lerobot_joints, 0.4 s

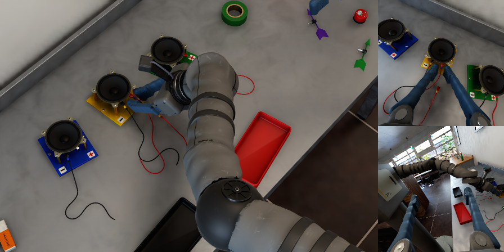R joints 3 38 22 116 -88 107 -74, 388 -250 1095, 9 99 -8, 97 -10 -23, 124. L joints 83 -1 -113 64 -150 68 71, 717 -47 832, 64 3 -77, 5 -100 0, 15. Camera 335 503 1950, 20 -43 -88, -88 -48 3
{"right_j1.pos": 3.1, "right_j2.pos": 38.3, "right_j3.pos": 21.8, "right_j4.pos": 115.5, "right_j5.pos": -87.8, "right_j6.pos": 107.5, "right_j7.pos": -74.5, "right_grip.pos": 100, "left_j1.pos": 82.6, "left_j2.pos": -0.7, "left_j3.pos": -113.3, "left_j4.pos": 63.7, "left_j5.pos": -149.6, "left_j6.pos": 68.0, "left_j7.pos": 71.4, "left_grip.pos": 12}

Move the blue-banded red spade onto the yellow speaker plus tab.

{"right_j1.pos": 3.1, "right_j2.pos": 38.3, "right_j3.pos": 21.8, "right_j4.pos": 115.5, "right_j5.pos": -87.8, "right_j6.pos": 107.5, "right_j7.pos": -74.5, "right_grip.pos": 100, "left_j1.pos": 84.8, "left_j2.pos": 0.7, "left_j3.pos": -113.6, "left_j4.pos": 68.9, "left_j5.pos": -150.3, "left_j6.pos": 70.8, "left_j7.pos": 73.0, "left_grip.pos": 12}
